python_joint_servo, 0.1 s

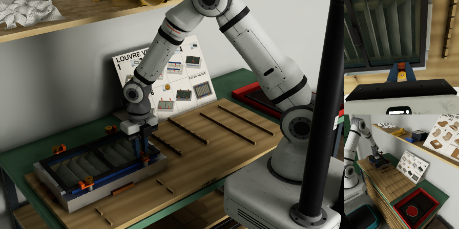R joints -28 34 114 0 31 33, 484 229 96, 0 0 -100, -6 -100 0, 19. Torso joints 586. Camera -490 947 886, 66 -58 -48, -66 -75 -1
arm.servo_j([-0.497, 0.598, 1.996, -0.007, 0.543, 0.567])
arm.gripper.move(0.019)
torso.move(0.586)

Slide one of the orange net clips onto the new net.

arm.servo_j([-0.497, 0.599, 1.996, -0.007, 0.543, 0.570])
arm.gripper.move(0.040)
